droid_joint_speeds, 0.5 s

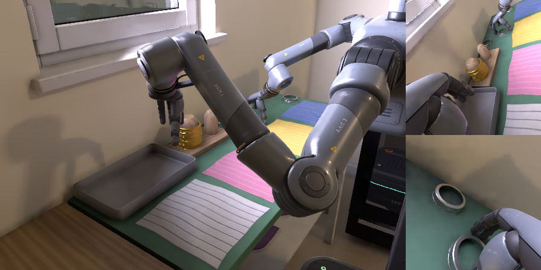R joints 58 74 -75 113 -141 63 -94, 529 -226 798, 2 -1 -100, 95 -30 2, 90, tips 17 -7 124, 28 100 125, 6 101 124, -13 40 66. L joints 1 56 29 120 92 -98 -30, 448 392 1005, 0 -1 -100, -60 80 -1, 96, tips 17 13 122, 29 -106 123, 6 -107 125, -18 -107 121. Torso joints 611. Base. Camera -34 967 1344, 52 -74 -43, -83 -56 -3

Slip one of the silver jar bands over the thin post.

[0.00, 0.00, 0.00, 0.00, 0.00, 0.00, 0.00, 0.33, 0.001, 0.027, 0.002, -0.004, -0.031, 0.000, 0.000, -0.030, 0.001, 0.000, 0.000, 0.000, 0.00, 0.00, 0.00, 0.00, 0.00, 0.00, 0.00, 0.00, 0.000, 0.000, 0.000, 0.000, 0.000, 0.000, 0.000, 0.000, 0.000, 0.000, 0.000, 0.000, 0.000, 0.000, 0.000, 0.000]
